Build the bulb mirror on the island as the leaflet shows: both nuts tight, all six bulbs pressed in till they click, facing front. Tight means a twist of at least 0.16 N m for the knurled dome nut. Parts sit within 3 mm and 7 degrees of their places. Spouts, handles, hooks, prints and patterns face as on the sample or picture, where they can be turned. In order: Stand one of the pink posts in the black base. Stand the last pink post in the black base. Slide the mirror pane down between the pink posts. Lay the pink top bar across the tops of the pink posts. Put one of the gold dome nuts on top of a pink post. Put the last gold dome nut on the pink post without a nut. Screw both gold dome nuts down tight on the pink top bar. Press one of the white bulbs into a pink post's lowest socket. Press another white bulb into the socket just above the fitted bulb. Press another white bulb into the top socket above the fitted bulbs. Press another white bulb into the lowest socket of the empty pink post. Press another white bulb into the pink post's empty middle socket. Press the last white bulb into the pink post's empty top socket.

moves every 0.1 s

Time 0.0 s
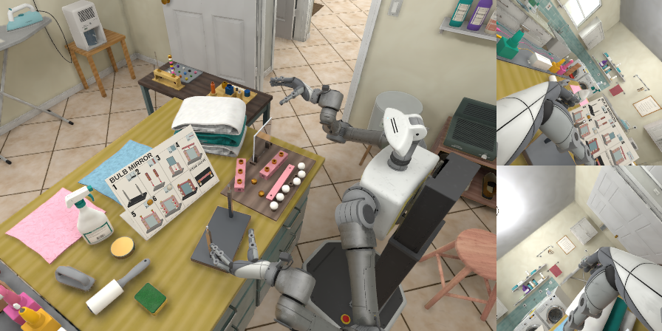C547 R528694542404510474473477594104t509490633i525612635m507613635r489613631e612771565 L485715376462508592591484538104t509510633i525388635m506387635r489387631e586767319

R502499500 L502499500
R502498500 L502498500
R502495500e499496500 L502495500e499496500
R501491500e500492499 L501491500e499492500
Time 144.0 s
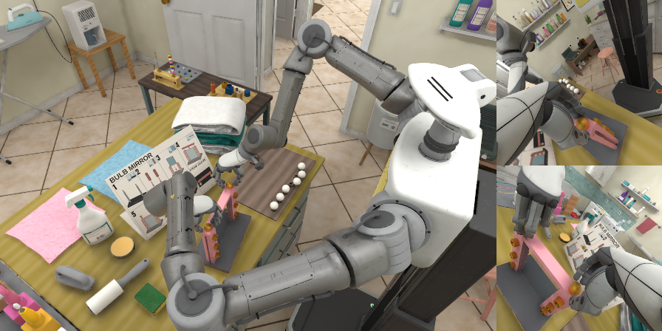C547 R480722439500600500400500500031t515527634i526574635m506574635r489544571e550614490 L463723394500600500419500442032t515473634i525426636m507425635r489457571e475654304

hold
R502499500
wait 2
R501500500t500502500i500498500m500497500 L501499501t500497500i500504500m500503500
R501501499500499500500t501505500i500495500m500494500 L500500501500499499500t501494500i500506500m500506500
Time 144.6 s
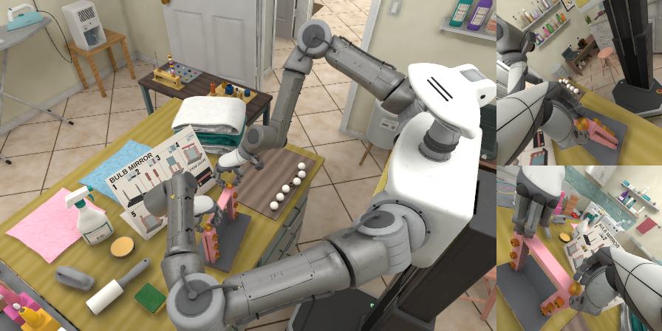C547 R479723438500600500400500500028t515528634i526573635m506573635r489544571e550614490 L464723394500600500419500442028t515472634i525428636m507427635r489457571e475654304

Rt501508500i500491500m500496500 Lt501496500
Rt500503500i500496500m500496500 Lt501496500i500506499m500504500
Rt500498500i500496500m500496500 Lt501497500i500502499m500504500
Rt500499500i499500500m500498500 Lt500501500i500501500m499500500
R502500500t501509498i499496499m500497498r500500499 L502500500t501491498i499505499m499503499r500499499
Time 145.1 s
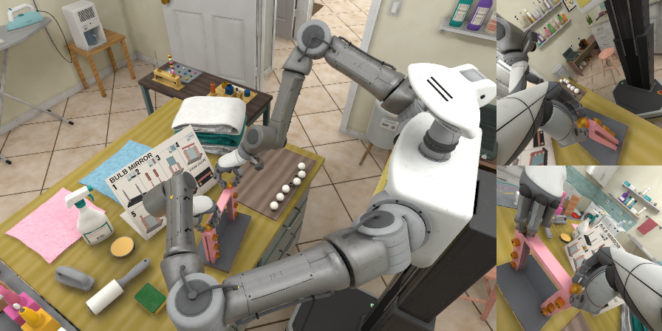C547 R479723438500600500400500500021t515531634i526567635m506568635r489544571e550614490 L463723394501600500419501441021t515469634i525432636m507431635r489457571e475655304

R502501500500503500500t502519495i498492497m500493496r500500497 L502501500t501483495i499509498m499507497r500500497
R502501500500520500500t501517495 Lt501486496i499508498r500500497
R502500500500539500500t501516495i499492497m500493497r500500497e482497471 Lt501484495i499508497m500507497r500500497
R501500500501548500500t501517494i499491497m500492497r500500497 Lt501481494i499509497m500507497r500500497
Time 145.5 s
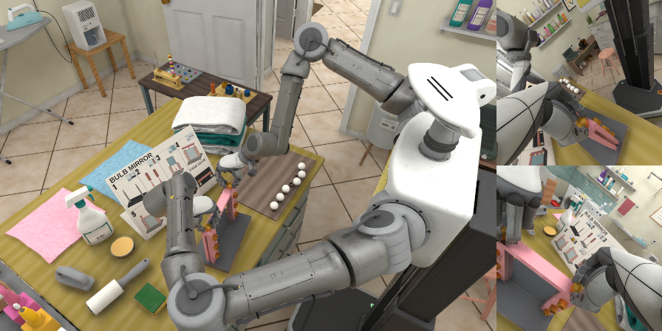C547 R479723438500600499406500535017t516534633i526565634m507569634r489544568e547614484 L463723394501600500419501441017t516467634i526434635m506433634r489456567e475655304

R502500501501547500500t501520493m499490496r500500497e478498459 L501500500500503500500t502479493i498510497m500508497r500500497
R503499502501530499500t502522493i498492498m499487496r500500497 L502500500499520501500t502477492i498511496m500510496r500500497
R504499503501512499500t501522493m499486495r500501497 L502500501499538501500t501478492r500499497e490505539
Rt501521493i498493498m500484494r500501497 L502500502499548500500t501480492m500511495r500499497
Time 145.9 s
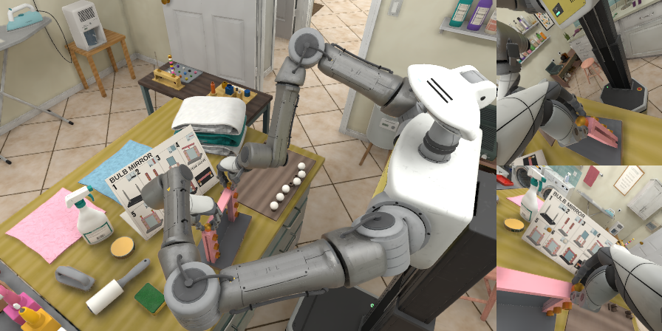C547 R479723437500600500425501566015t516535633i526562634m506569635r489544563e541613473 L463723394500600501404500473016t516464633i526432635m506432634r489456563e473656312

Rt502522492i498493498r500501497 L503499501499547500500t501480493i498513496
Rt502523492r500501498 L503499500499530500500t501480493r500499498
Rt502524492 L502499499499512501500t501479493
Rt502524492r500502499 Lt501479492i498511496r500498499
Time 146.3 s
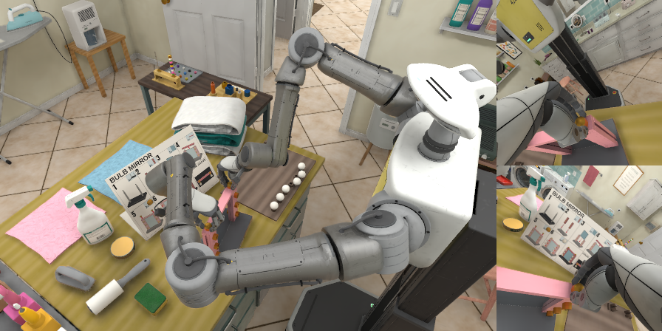C547 R479723438500600500425500566014t516535634i526562634m507569635r489546561e541613473 L463724394500600500400500508016t516465633i525434635m506432634r489455561e471658322

Rt502524491 Lt501479492
Rt501518494i499495498m499488495 Lt500484495i499508497m501508497
R502499502t500506498i500498499m500496498r500499500 L502498499t500494498i500502499m500503499r500501500
R502498502t500499500i500501500m501500500r500499501 L502497500500501500500t500501500i500499500m500501500
R502497502m500501500 L502496500m499500500
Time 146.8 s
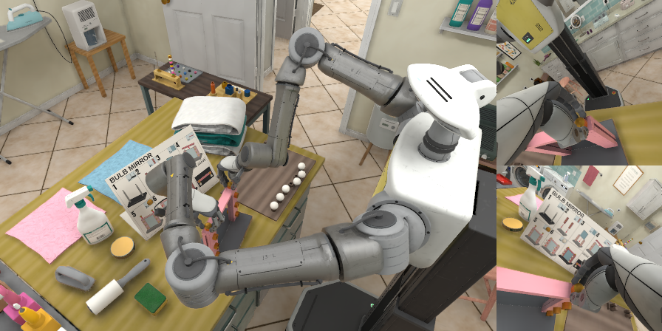C547 R480723438501600500425500567018t516533634i526563635m508571636r489546561e541613473 L463723394501600500400501509019t516467633i525434635m506431635r489454560e471657322

R502497502i499501500 L502496501i500498500
R503498503t500500499i499501500m500501500 L503497502t500500499i500498500m500500499
R505498504t500498500i500502500m500503500 L504498502500497500500t500502500i500496500m500498499
Rt499495500i500509500m500505500r500499503 L503498501500481500500t499503500i500496500m500496499e501496489
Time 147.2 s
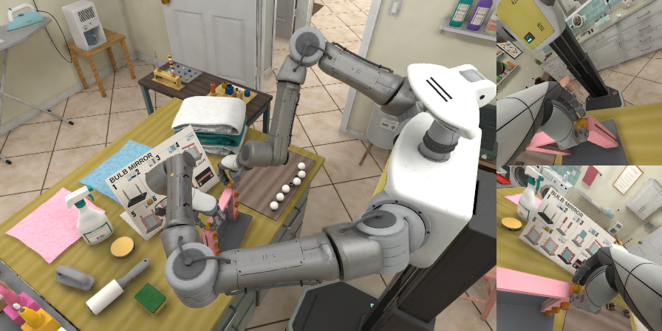C547 R480723439501600500425500567023t515530634i526567635m507573636r489546561e542612474 L464723394501600500400501504024t515469633i525431635m505429634r489454560e471657322

Rt499495500i499510500m500503500r500499505 L502499501500462501500t500503500m500497500
Rt500497500i499508500r500498507 L502499500500453501500m501500500
Ri500502500r500499506 L502499498500454500500i500498501m501500501r500501505
Rr500499504 L501498499501470499500t500501501i500497501r500501506
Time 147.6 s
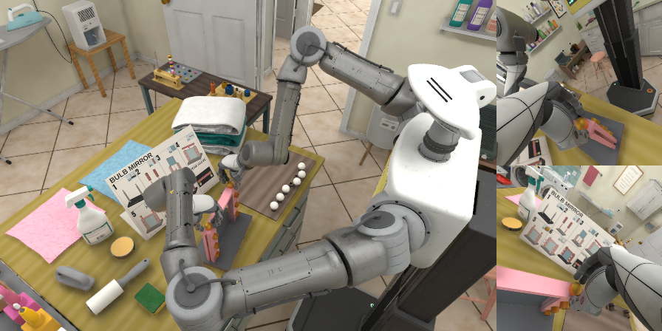C547 R480723439501600500425500566032t515527634i525575635m507575636r489544569e542612474 L464723394500600499416499445028t515472633i526427635m506427635r489455563e474655308

Lm501499501r500501507
Rr500500501 Lr500501506
Rr500500501
hold
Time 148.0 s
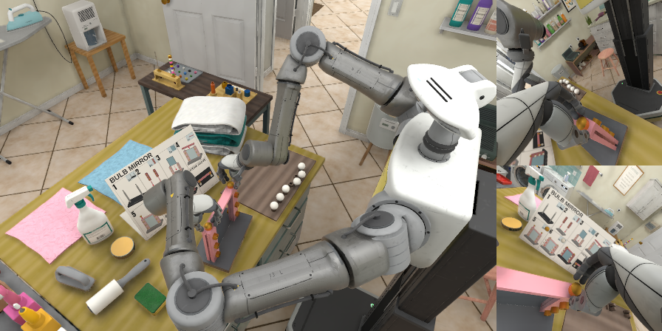C547 R480723439501600500425501566032t515527634i526575635m507575636r489544571e542612474 L464723395501600500419500442030t515472634i525426636m507426635r490457570e475655305

Lt500501500m500499500r500500501
R502499498 L502499498
hold
hold
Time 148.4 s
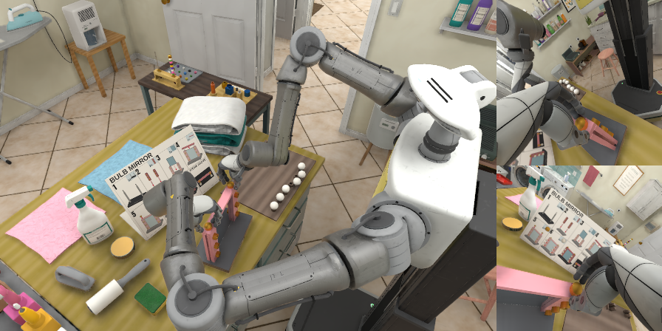C547 R480723439501600500425500566032t515527634i526575635m507575636r489544571e542612474 L464723394501600500419501442032t515473634i525426636m507425635r490457571e475655305

L501499500
hold
L502499500
R502500500500500501500t500503500i500498500m499496499 L502499501500500501500t501496500i500504500m500504500
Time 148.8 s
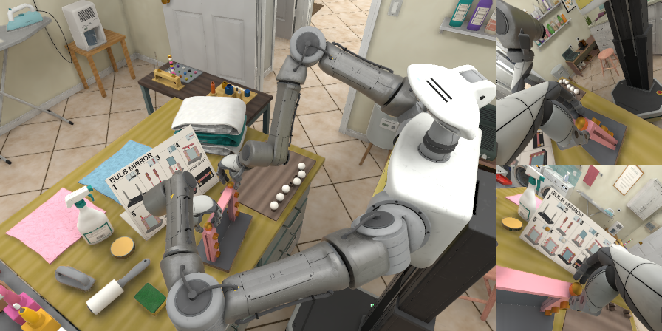C547 R480723439501600500425500566032t515527634i526575635m507575636r489544571e542612474 L464723394501600500419500442031t515473634i525426636m507425635r490457571e475655304

R502500500500501501500t501506500i500494500m499494499 L502500503500499501500t501495500i500506500m500505500
R502500501500501501500t501506500i500491500m500495500 L502501503t501495500i500506500m500505500
Ri500496500m500496500 Lt501496500i500506500m500506500
R502500501t500500501i500496500m500496500 Lt501496500m500505500
Rt500504499i499498499m500498499 Lt500495499i500503499m500503499
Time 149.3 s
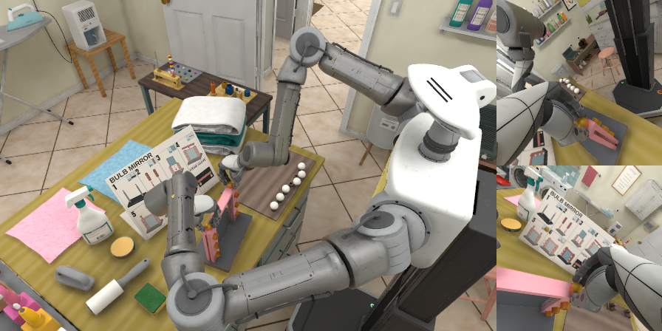C547 R480723439499600500426500567020t515531635i526567635m507568635r489544571e542613474 L464723395500600500419500441019t515468635i526433636m507432636r490457571e475655305

Rt501516495i499493498m500494497r500500498 Lt501483495i499508497m499507496r500500498
R502501500t503527490i498488496m499489495r500500497 L501501500t503473490i498513495m499512494r500500497
Rt503529488i498486495m499487494r500500497 L501501501500511501500t503472489i497514495m499513494r500500497e496501514
Rt503529489i497485495m499487495r500500497 L502500501500530501500t503472489m500513494r500500497
